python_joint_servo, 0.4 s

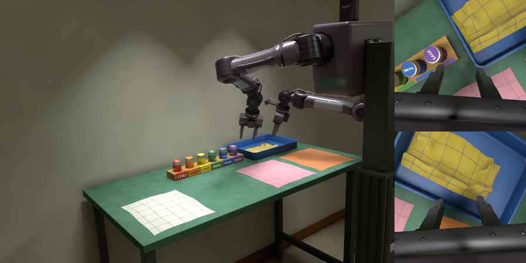R joints 8 5 -28 98 7 -83 -12, 521 -70 944, 36 3 -93, 52 -84 17, 55. L joints 77 38 -102 99 -57 -29 109, 518 129 954, 35 -5 -94, -55 -82 -16, 55. Torso joints 873. Base. Camera -822 1296 1412, 82 -53 -23, -56 -83 -6
right.servo_j([0.131, 0.081, -0.491, 1.717, 0.123, -1.448, -0.204])
right.gripper.move(0.055)
left.servo_j([1.344, 0.672, -1.781, 1.727, -0.994, -0.501, 1.901])
left.gripper.move(0.055)
torso.move(0.873)
base.move(0.000, 0.000, 0.000)

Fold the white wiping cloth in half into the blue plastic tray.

right.servo_j([0.108, 0.042, -0.538, 1.714, 0.025, -1.514, -0.298])
left.servo_j([1.352, 0.791, -1.833, 1.800, -0.967, -0.415, 1.630])
